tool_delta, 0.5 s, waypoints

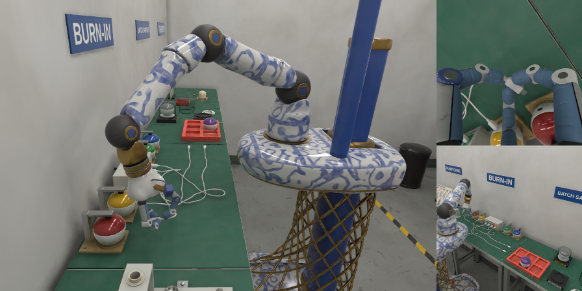R -130 461 624, 28 96 5, -90 28 -35, 13, tips 0 -17 132, 12 6 131, -12 6 131. Base. Camera 535, 1 37 93, 100 -4 0

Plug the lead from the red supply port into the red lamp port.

R485531516505507535488t500503498i494498497m506498497 B500500500
